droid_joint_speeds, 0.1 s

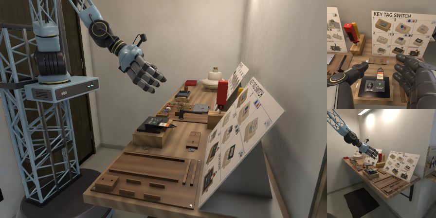R joints 44 16 29 128 -50 -17 118, 734 -116 247, 78 10 -61, 13 -99 0, 71, tips 0 -48 176, 30 47 179, 0 46 178, -30 46 178. Torso joints 509. Base. Camera 1051 -843 384, -36 88 -30, 93 37 -1

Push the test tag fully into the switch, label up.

done
